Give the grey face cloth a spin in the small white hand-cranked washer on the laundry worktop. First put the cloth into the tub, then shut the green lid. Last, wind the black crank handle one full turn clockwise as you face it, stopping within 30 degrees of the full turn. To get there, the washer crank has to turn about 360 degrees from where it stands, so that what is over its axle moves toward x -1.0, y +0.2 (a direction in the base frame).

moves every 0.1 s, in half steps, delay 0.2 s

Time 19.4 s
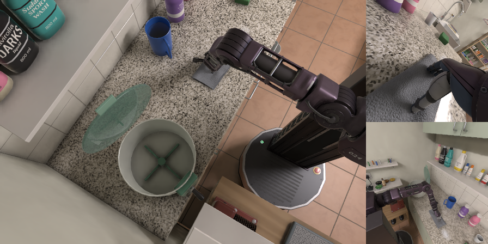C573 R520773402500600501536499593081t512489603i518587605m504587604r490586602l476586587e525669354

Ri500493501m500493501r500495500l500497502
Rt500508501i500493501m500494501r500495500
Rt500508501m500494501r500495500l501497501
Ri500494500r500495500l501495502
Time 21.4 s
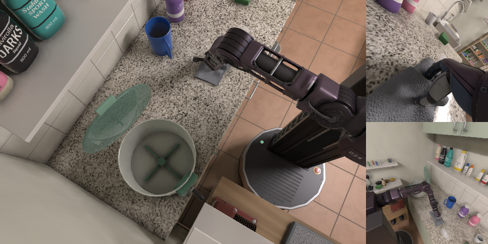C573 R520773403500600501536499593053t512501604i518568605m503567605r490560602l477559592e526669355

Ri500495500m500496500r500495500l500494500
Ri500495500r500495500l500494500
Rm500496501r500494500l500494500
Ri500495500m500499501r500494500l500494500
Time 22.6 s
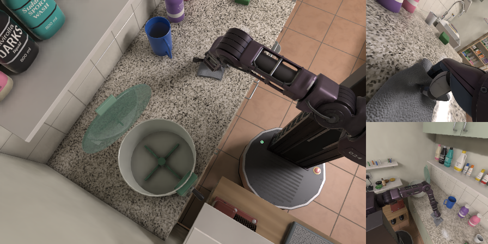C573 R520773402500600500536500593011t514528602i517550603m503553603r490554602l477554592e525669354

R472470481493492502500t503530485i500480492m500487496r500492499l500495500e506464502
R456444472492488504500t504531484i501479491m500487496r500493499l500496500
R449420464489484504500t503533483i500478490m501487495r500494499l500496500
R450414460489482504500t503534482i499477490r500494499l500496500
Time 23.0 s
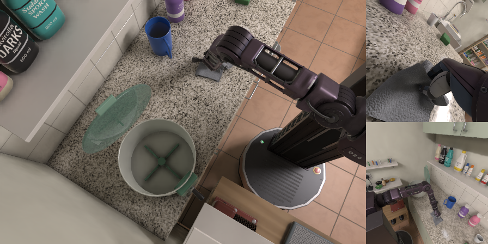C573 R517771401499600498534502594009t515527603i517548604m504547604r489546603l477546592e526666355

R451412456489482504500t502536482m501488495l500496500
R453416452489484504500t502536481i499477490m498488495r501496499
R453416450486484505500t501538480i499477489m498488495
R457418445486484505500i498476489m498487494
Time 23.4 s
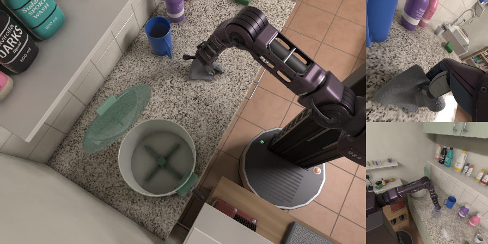C573 R505752392497599490521510597007t517525604i517545605m506544605r489541603l476541592e534646358

R461420443489484504500t501540479i498476488
R463420440489484504500i498476488m502488494
R464422435489484504500t501542478m501488494
R465422434489482504500t501543478i497476487m501488494
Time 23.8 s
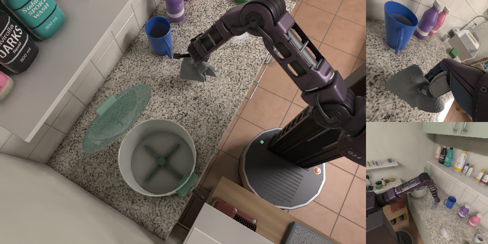C573 R496735381496598482509518598007t518523605i518543606m504541605r489539602l476540592e541635358

R466426432488482503500t501544477m502488494e527482510
R469428429486484505500m502488494e524488511
R470430427486484505500
R475438434489484504500t500545476
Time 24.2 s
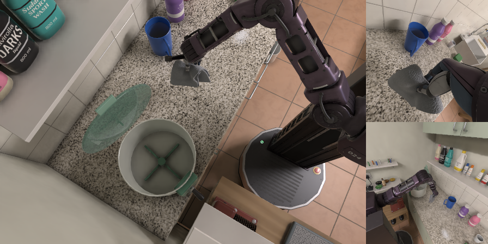C573 R489721369496597475498525597006t518522605i518542606m503539605r490539602l476540592e546630358

R481450443492486504500t500545476
R489470462493492502500i497476487
R496486482
hold
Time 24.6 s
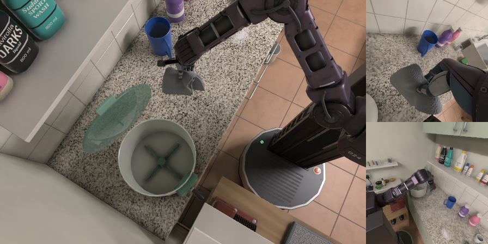C573 R484707354496595468485532594005t519522605i518542605m503538605r490538602l476540592e549627358

Rt500546476
R501500498
hold
hold
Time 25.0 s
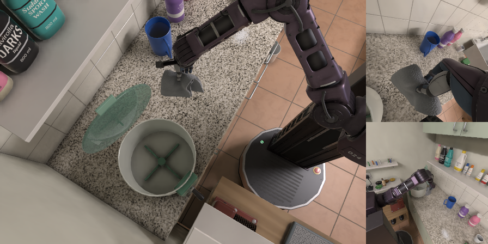C573 R483706354497594466485533593005t519522606i518541605m503538605r490538602l476540592e549627358

R501500498
hold
Rt500546475
hold
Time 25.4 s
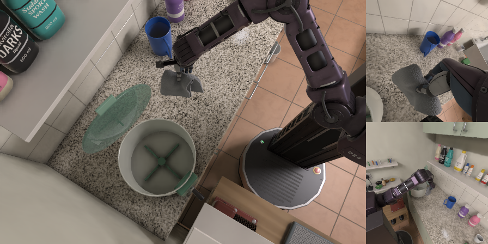C573 R483706354497594466485533593005t519522606i518541605m503538605r490538602l476540592e549627358

hold
hold
hold
hold
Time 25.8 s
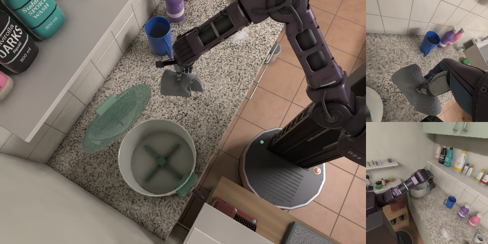C573 R483706354496594466485533593005t519522606i518541605m503538605r490538602l476540592e549627358

hold
hold
hold
hold
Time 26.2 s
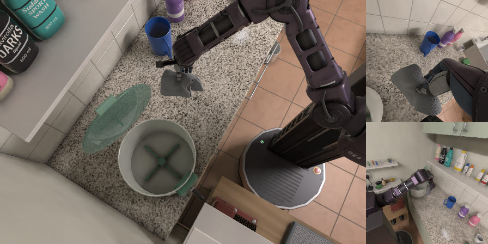C573 R483706354497594466485533593005t519522606i518541605m503538605r490538602l476540592e549627358

hold
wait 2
R492480471496494502500
R482460444490488503500
R477448425488482503500
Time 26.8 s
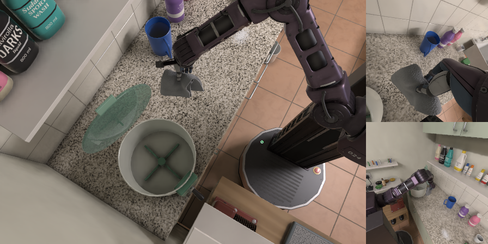C573 R483706353497594466485533593005t519522606i518541605m503538605r490538602l476540592e549627358

R474448415488480503500
R473450407485478504500
R473458402484476505500
R473470400484474505500
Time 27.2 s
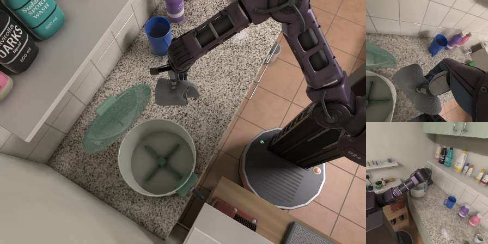C573 R478696338499591458472540587005t520522606i518541605m503537605r490538602l476540592e547627356

R474482395481472506500
R475502396479472504500
R476522399479472504500
R477546410479472504500i497477487
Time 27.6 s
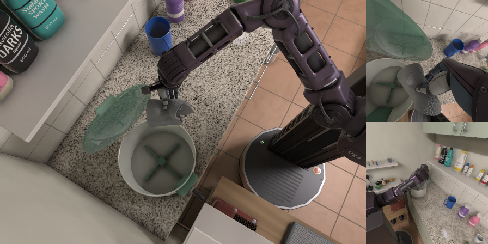C573 R473690319505586450457547577004t521522606i518541605m503536604r490538602l476540592e542629354

R479566422481472506500e454556488
R481584436482474507500
R486596449484478505500
R489602462486482505500
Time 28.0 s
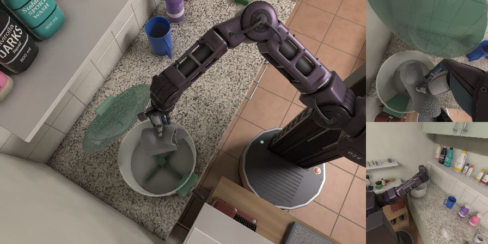C573 R468698300514579440442555560003t523522606i517540605m504535604r490538602l476540592e532639351

R489604472489486504500
R491606478
R494604485
R494596491
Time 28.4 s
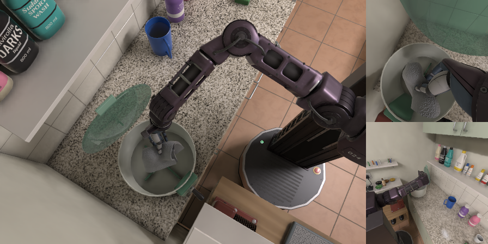C573 R465722291521573435432559545002t523523605i517540605m504535603r490538602l476540592e523657348

R496584495
R497570498
R498556499
R500534500
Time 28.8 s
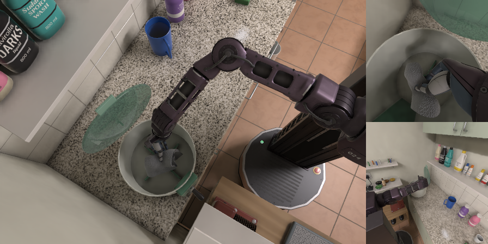C573 R463739289521573435432559545002t523523605i517540605m504535603r490538602l476540592e520666346

hold
hold
hold
hold
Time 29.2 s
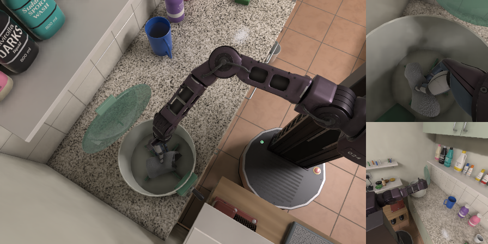C573 R463747289520573435432559545002t523523605i517540605m504535603r490538602l476540592e519671344

hold
R503496500
hold
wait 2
Rt496543478i497479488m501494496r500501501l500501500
